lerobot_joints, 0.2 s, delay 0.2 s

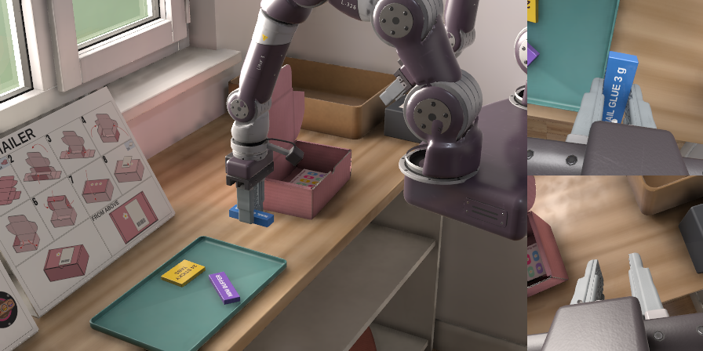R joints 9 3 46 123 -11 -34 2, 432 -221 171, 67 0 -74, 1 -100 1, 30. L joints 14 25 37 97 -1 21 0, 406 278 86, 1 1 -100, 22 -98 -1, 25. Torso joints 700. Base. Camera -609 1347 877, 61 -66 -44, -74 -67 -2
{"right_j1.pos": 8.7, "right_j2.pos": 2.8, "right_j3.pos": 45.8, "right_j4.pos": 123.0, "right_j5.pos": -11.0, "right_j6.pos": -33.8, "right_j7.pos": 1.8, "right_grip.pos": 32, "left_j1.pos": 14.1, "left_j2.pos": 25.2, "left_j3.pos": 36.8, "left_j4.pos": 96.9, "left_j5.pos": -1.4, "left_j6.pos": 20.5, "left_j7.pos": -0.4, "left_grip.pos": 27, "t1.pos": 699.6, "forward.pos": 0.0, "left.pos": 0.0, "turn_left.pos": 0.0}

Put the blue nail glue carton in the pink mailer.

{"right_j1.pos": 8.7, "right_j2.pos": 2.9, "right_j3.pos": 45.7, "right_j4.pos": 122.9, "right_j5.pos": -11.1, "right_j6.pos": -33.7, "right_j7.pos": 1.9, "right_grip.pos": 32, "left_j1.pos": -3.3, "left_j2.pos": 24.1, "left_j3.pos": 33.2, "left_j4.pos": 95.1, "left_j5.pos": 0.1, "left_j6.pos": 27.6, "left_j7.pos": 17.0, "left_grip.pos": 23, "t1.pos": 699.5, "forward.pos": 0.0, "left.pos": 0.1, "turn_left.pos": 0.0}
